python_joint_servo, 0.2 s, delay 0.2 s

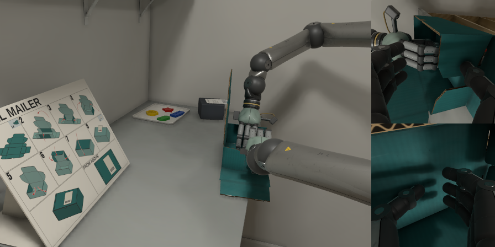R joints 85 43 -108 93 -51 10 50, 537 -148 877, 0 39 -92, -3 92 39, 24, tips 0 -21 144, 23 21 147, 0 21 146, -23 21 147. L joints 40 42 -66 97 -31 20 40, 495 -33 933, 7 -95 -29, -3 29 -96, 76, tips 0 48 145, 23 -47 147, 0 -46 146, -23 -46 146. Torso joints 789. Base. Camera 494 920 1325, 23 -92 -33, -96 -26 7
right.servo_j([1.484, 0.742, -1.892, 1.631, -0.886, 0.171, 0.865])
right.gripper.move(0.024)
right.move_thumb(0.000, -0.021, 0.144)
right.move_index(0.023, 0.021, 0.147)
right.move_middle(0.000, 0.021, 0.146)
right.move_ring(-0.023, 0.021, 0.147)
left.servo_j([0.693, 0.726, -1.148, 1.684, -0.543, 0.349, 0.695])
left.gripper.move(0.076)
left.move_thumb(0.000, 0.048, 0.145)
left.move_index(0.023, -0.047, 0.147)
left.move_middle(0.000, -0.046, 0.146)
left.move_ring(-0.023, -0.046, 0.146)
torso.move(0.789)
base.move(0.000, 0.000, 0.000)

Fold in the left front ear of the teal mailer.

right.servo_j([1.458, 0.739, -1.898, 1.615, -0.860, 0.173, 0.851])
right.gripper.move(0.043)
right.move_thumb(0.000, -0.039, 0.149)
right.move_index(0.023, 0.022, 0.146)
right.move_middle(0.000, 0.022, 0.146)
right.move_ring(-0.023, 0.022, 0.146)
left.servo_j([0.677, 0.656, -1.193, 1.720, -0.488, 0.241, 0.702])
left.move_index(0.023, -0.046, 0.147)
torso.move(0.788)
